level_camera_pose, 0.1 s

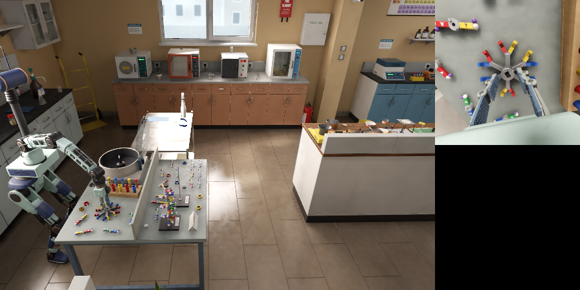R -740 1298 1371, 1 100 0, 6 0 100, 50. Base. Camera 1351, 1 51 86, 100 -1 0
R315825593501600500506500600050 B500500500

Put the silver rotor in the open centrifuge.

R315827593
